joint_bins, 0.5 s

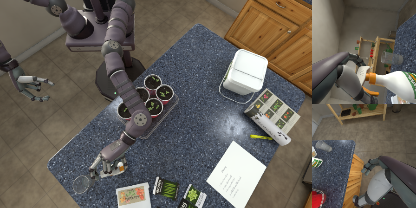R joints 68 25 68 110 143 -38 -95, 570 -172 191, 14 78 -61, 53 -58 -61, 70, tips 15 0 140, 24 85 140, 6 84 140, -9 32 70, -23 32 63. L joints -16 88 -90 46 -29 -68 41, 937 139 191, 79 -13 -59, -17 89 -42, 93, tips 15 12 140, 24 -96 140, 7 -96 141, -9 -32 70, -22 -31 62. Torso joints 578. Camera 877 297 834, -32 6 -94, 6 100 4

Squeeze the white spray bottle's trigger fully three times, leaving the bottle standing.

128 128 128 128 128 128 128 156 128 128 128 128 128 128 128 128 128 128 128 128 128 128 128 128 128 128 128 128 128 128 149 129 104 129 127 141 127 128 141 127 128 127 126 128 127 126 128
